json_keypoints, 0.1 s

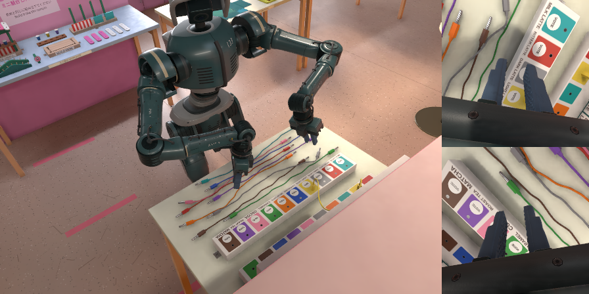R 423 -165 153, 5 -27 -96, -84 51 -19, 23. L 451 172 174, 8 29 -95, 96 25 15, 23. Base. Camera 1122 -621 1119, -63 37 -68, 58 81 -9
{"right": {"points": [416.8, -132.7, 268.8, 440.8, -175.4, 157.2, 405.1, -153.7, 149.3]}, "left": {"points": [442.1, 137.6, 288.0, 471.9, 177.8, 176.8, 430.9, 167.0, 170.2]}, "base": [0.0, 0.0, 0.000]}

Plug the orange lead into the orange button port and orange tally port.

{"right": {"points": [404.8, -175.6, 245.6, 418.5, -236.3, 140.8, 380.4, -218.5, 134.2]}, "left": {"points": [398.5, 95.1, 260.8, 423.3, 152.8, 156.3, 381.3, 145.6, 151.2]}, "base": [-0.1, 0.1, 0.000]}
